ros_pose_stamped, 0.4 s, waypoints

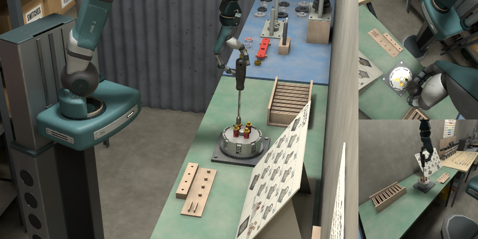R 421 320 296, 56 22 -80, -74 -30 -60, 36, tips 15 22 124, 24 71 125, 6 74 125. Base. Camera 1182 -1097 1041, -50 71 -50, 83 56 -2
pose: {position: {x: 0.4214, y: 0.3197, z: 0.2962}, orientation: {x: -0.787, y: 0.530, z: -0.177, w: 0.262}}
gripper: {position: 0.0358}
thumb: {thumb_x: 0.0154, thumb_y: 0.0217, thumb_z: 0.1236}
index: {index_x: 0.0240, index_y: 0.0708, index_z: 0.1250}
middle: {middle_x: 0.0064, middle_y: 0.0743, middle_z: 0.1250}
base: {forward: 0.0000, left: 0.0000, turn_left: 0.000}

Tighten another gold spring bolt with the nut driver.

pose: {position: {x: 0.4216, y: 0.3211, z: 0.2963}, orientation: {x: -0.678, y: 0.664, z: -0.223, w: 0.224}}
gripper: {position: 0.0190}
thumb: {thumb_x: 0.0183, thumb_y: 0.0510, thumb_z: 0.1148}
index: {index_x: 0.0220, index_y: 0.0548, index_z: 0.1210}
middle: {middle_x: 0.0054, middle_y: 0.0563, middle_z: 0.1190}
base: {forward: 0.0000, left: 0.0001, turn_left: 0.000}
